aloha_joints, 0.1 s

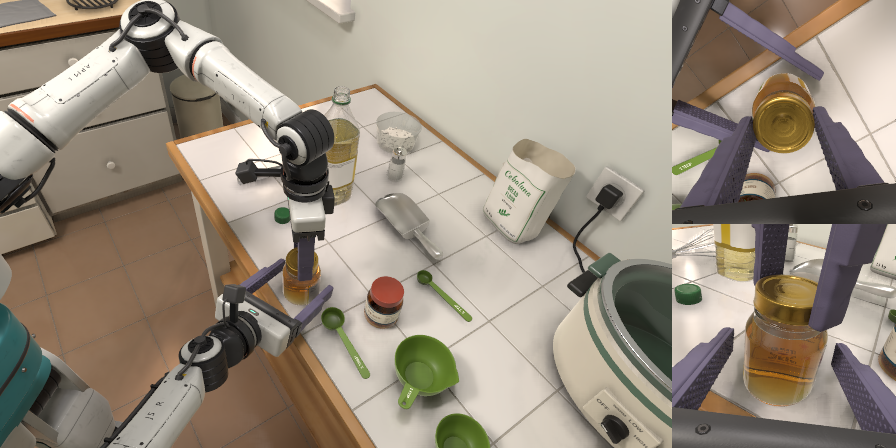R joints 77 -15 -111 66 -16 -14 -74, 465 367 36, 33 90 -30, 94 -34 0, 97. L joints -50 122 47 97 -71 81 -130, 464 366 99, 1 0 -100, -36 93 0, 58. Torso joints 384. Camera 577 -125 721, -8 69 -72, 98 20 7
[-0.873, 2.130, 0.827, 1.686, -1.238, 1.407, -2.263, 0.45, 1.342, -0.268, -1.934, 1.154, -0.285, -0.251, -1.286, 0.76, 0.384]

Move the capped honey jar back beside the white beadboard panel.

[-0.856, 2.130, 0.828, 1.681, -1.229, 1.427, -2.266, 0.38, 1.408, -0.160, -1.949, 1.357, -0.258, -0.330, -1.286, 0.76, 0.384]
